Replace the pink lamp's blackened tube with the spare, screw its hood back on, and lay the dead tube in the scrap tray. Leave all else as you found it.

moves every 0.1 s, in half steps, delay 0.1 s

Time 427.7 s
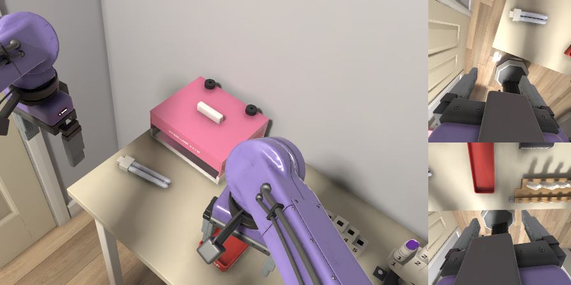C548 R526644317500600500587500450094e542579236 L445639360500600500587500450094e429571278

hold
B500500504
B500500513
B500500527
R497500501 L497500501 B500500541
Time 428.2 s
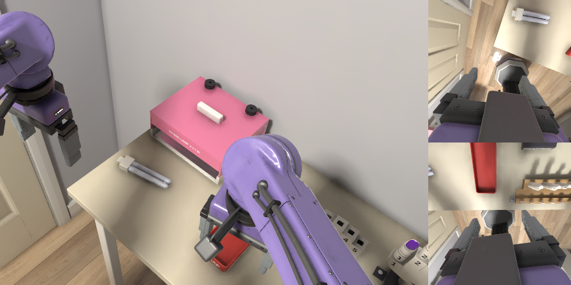C548 R524644319500600500588500452094e542579237 L442639360500600500588500452094e428571278

R496500503 B500500554
L496500500 B500500563
L496500500 B500500571
R497498501 B500500575
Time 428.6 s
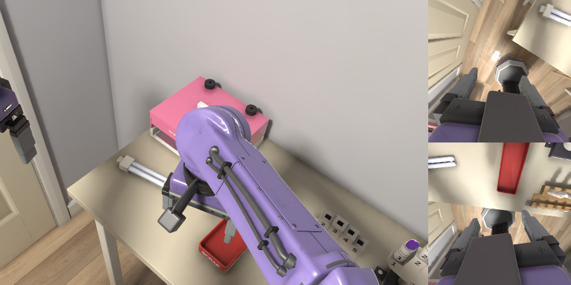C548 R508645331500600500594500467094e539579251 L421639358500600500594500467094e421571275

B500500579
L498500499 B500500579
B500500577
B500500571
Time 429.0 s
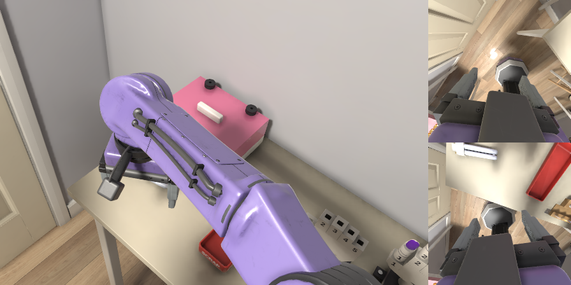C548 R482644342500600500599500489094e531579272 L391639349500600500599500489094e410571269

B500500564
B500500554
R503500499 B500500543
L504500502 B500500530
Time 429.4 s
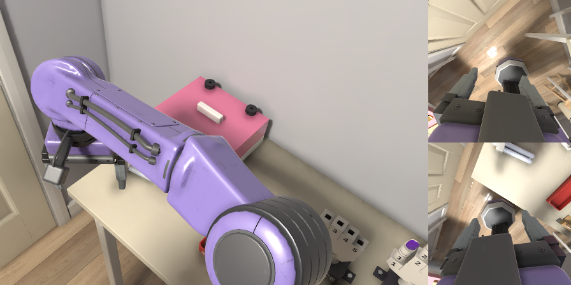C548 R461644347500600500600500507094e521579287 L370639337500600500600500506094e403571261

B500500517
R504500500 L505500503 B502500502
B510500487
B521499472
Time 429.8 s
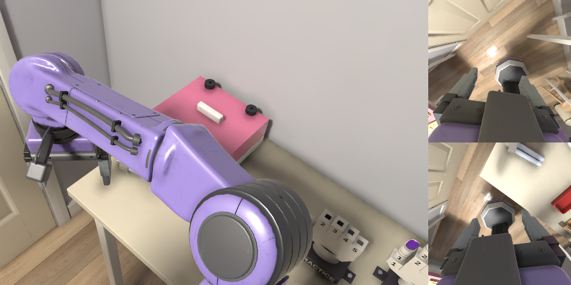C548 R457644348500600500599500510094e518579292 L366639335500600500599500510094e401571259

R504504505 L503502506 B532499458
B541498447
B549497437
L504500502 B555496429
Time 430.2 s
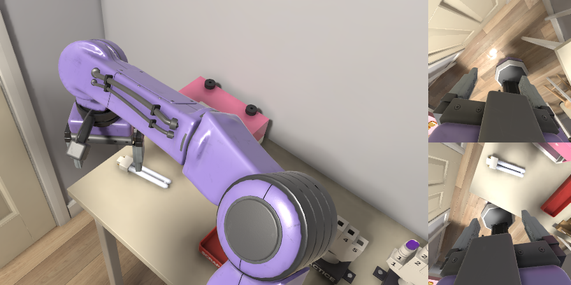C548 R472644359500600500600500498094e524579295 L381639358500600500600500497094e404571275

R504500500 B559496425
L504500502 B561496424
B560496424
B556496428
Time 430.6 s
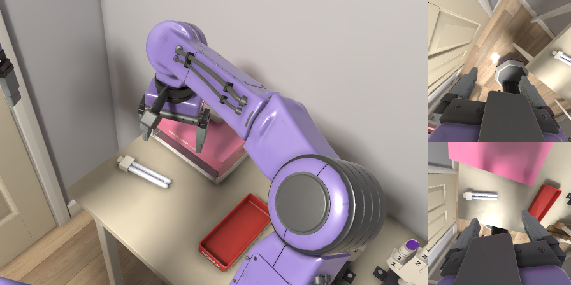C548 R500644375500600500597500476094e537579300 L411639394500600500597500476094e416571307

B551497435
B544497445
R496498498 B535498455
L496498498 B524499469
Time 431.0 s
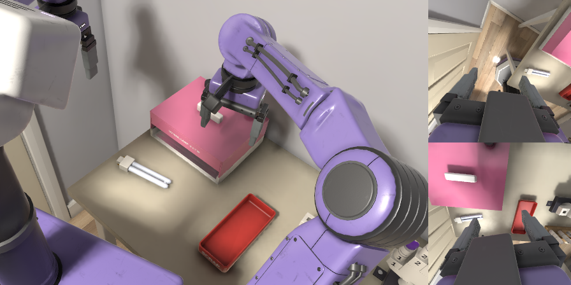C548 R527645383500600500591500458094e549579303 L442639418500600500591500458094e432571333

B513499485
R493496496 L491496495
hold
hold
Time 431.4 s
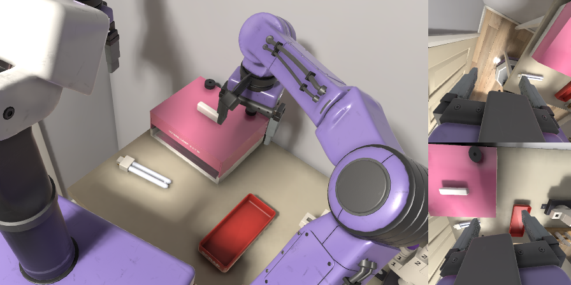C548 R532645384500600500589500455094e553579303 L449639423500600500589500455094e438571340

hold
hold
hold
hold
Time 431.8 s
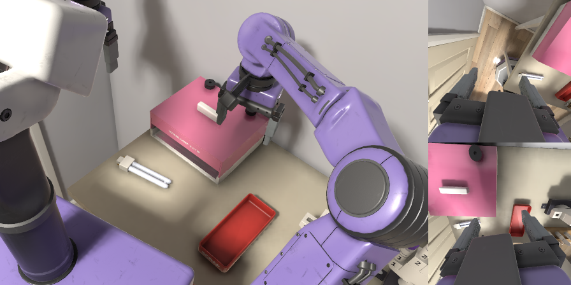C548 R532645384500600500589500455094e553579303 L449639422500600500589500455094e437571340

hold
R524508501500522500460 L530502495500522500460 B500500500
R549518506500544500460 L562506490500548500460
R581530509500572500460 L601508483500578500460e476494519
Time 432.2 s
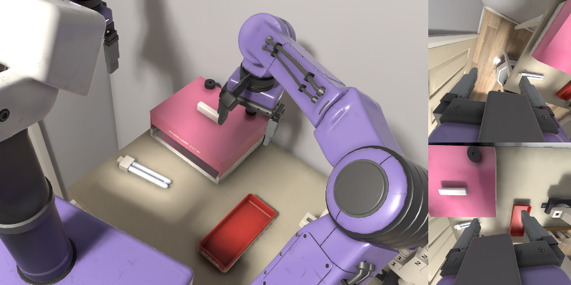C548 R533645384500600500587500450076e553579303 L451639422500600500587500450094e437571340

R599536509500588500483 L628510479500598500500e453488543
R596534510500586500500 L643510478500610500500e446492564
R579528508500572500500 L649508479501614498470e471504568
R552518505501548498500 L650506477499616497500e503518563
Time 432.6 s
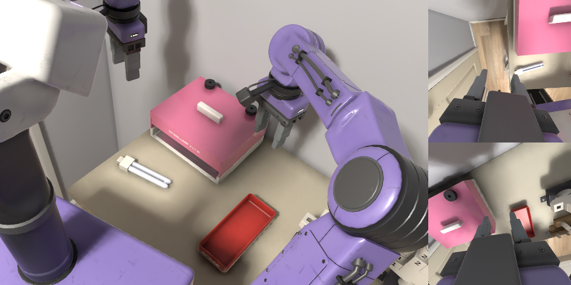C548 R548650386500600500557500418044e553579303 L470641419499600500550500413054e433570345

L651508475499616497500
R512504499 L649510475499612497500
L642516475501608498500
L634526478501604498500
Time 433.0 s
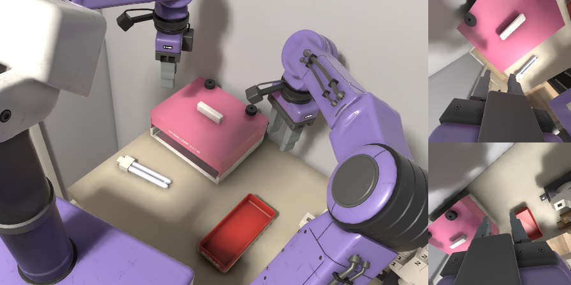C548 R553652386500600500543500410044e553579304 L494642415499600500490500401040e435574355

R499500502500500500500 L623538481501596498500
L596554485499574497500e546550547
L566564490499550497500e530542541
L535554494501528498500e515526528
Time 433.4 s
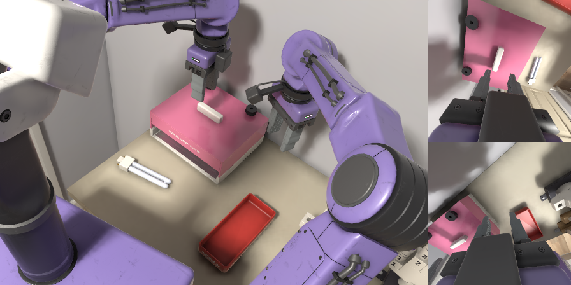C548 R553652386500600500543500410044e553579304 L513648412500600500443500418040e444582363

Le508514515
L505514498
L501504498500502500500
hold
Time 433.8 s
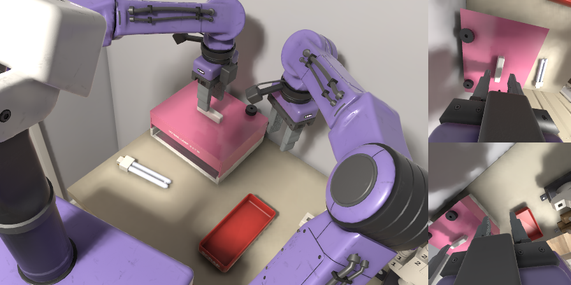C548 R553652386500600500543500410044e553580304 L516653412500600500437500423040e446585367

hold
hold
L500500500
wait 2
L502526501
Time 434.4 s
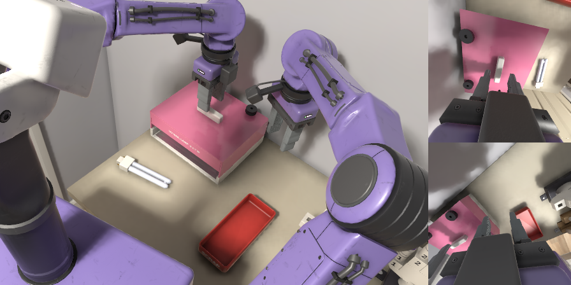C548 R553652386500600500543500410044e553580304 L516653412500600500436500423040e446585367

L502548501
L502558501
L502550501
L500532500
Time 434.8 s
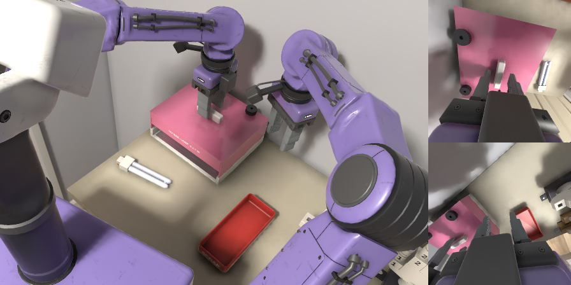C548 R553652386500600500543500410044e553580304 L516660412500600500436500423040e447586367

hold
hold
hold
hold
L499500502500500500467
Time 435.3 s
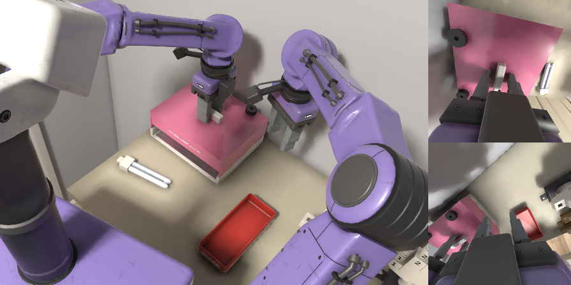C548 R553652386500600500543500410044e553580304 L516663412500600500436500423040e447587368

hold
hold
hold
L496500495
L488500485
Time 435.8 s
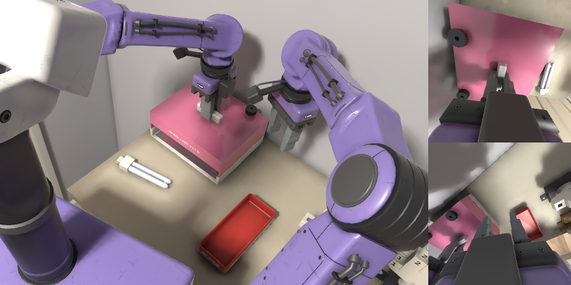C548 R553652386500600500543500410044e553580304 L516663412500600500436500423015e447587368

L479500475
L472500467
L469500461
L469502464
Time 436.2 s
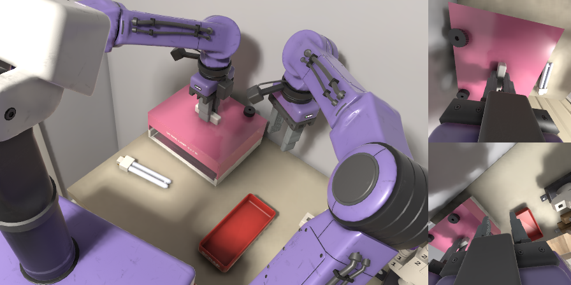C548 R553652386500600500543500410044e553580304 L514663410501600500436501423015e445585366

L477502470
L484502478
hold
hold
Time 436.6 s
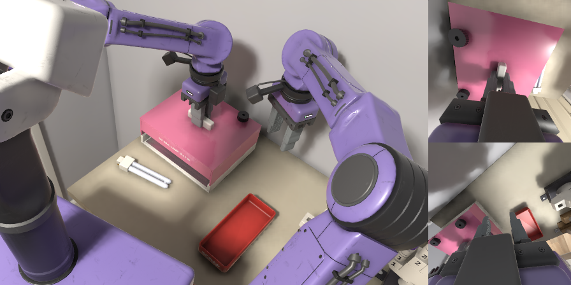C548 R553652386500600500543500410044e553580304 L511663406501600500436501423015e442581364

hold
hold
R499498497
hold
hold
L498498499500500500500
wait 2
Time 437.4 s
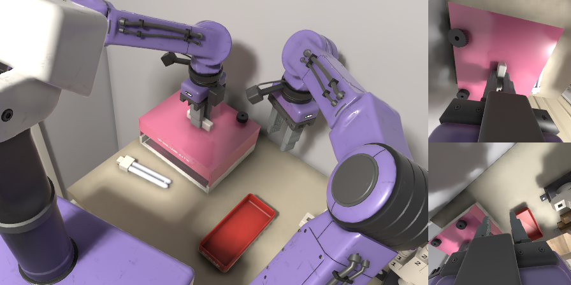C548 R553652386500600500543500410044e553580304 L510663405500600500437500423015e442581363

hold
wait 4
L498500499500500500529
hold
hold
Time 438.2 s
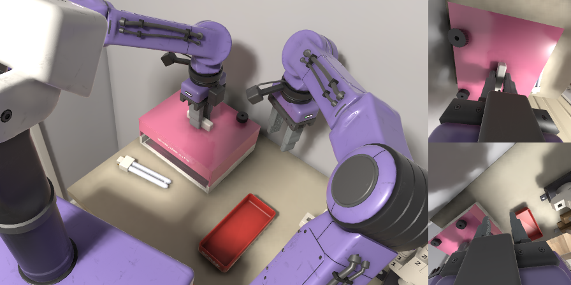C548 R553652386500600500543500410044e553580304 L510663405500600500437500423036e442581364

hold
L500492500
L498466499500502500500
L498434504500508500500
L497408519500518500500
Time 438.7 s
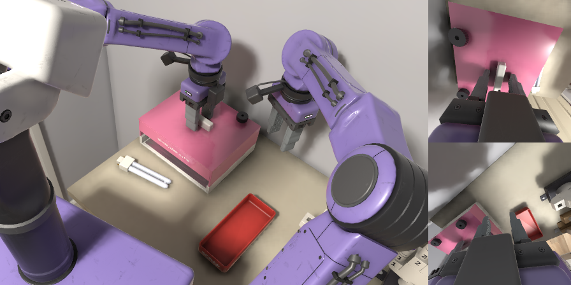C548 R553652386500600500543500410044e553580304 L510662405500600500436500423044e442581363

R495498504500502500500 L499402536500530500500
R479490527500510500500 L499418554499540502500
R460480554500520500500 L500442564499548502500
R440468584500530500500 L499468570500550500500
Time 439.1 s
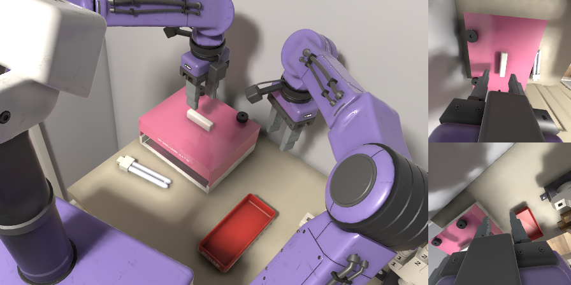C548 R552652387500600500542500409044e552580305 L510647409500600500427500432044e439581365

R429462600500538500500 L499488574500552500500
R426462601500538500500 L500508572500552500500
R433470589500534500500 L501530571500552500500
R449492566502524501500 L500562564500546500500
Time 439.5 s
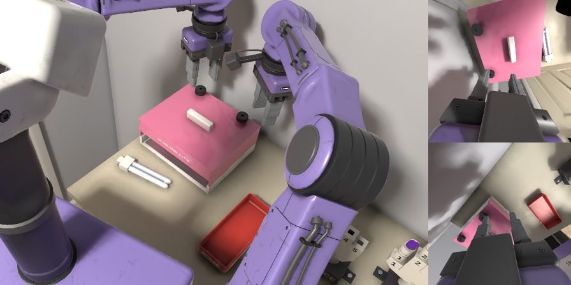C548 R542646401501600500525499403044e542582318 L510644421500600500411500455044e441587374

R467520546502516501500 L501588555500540500500
R482556525e498522526 L501598537501526498500
R492584511e509520518 L501590519503516499500
R499596502 L501562507
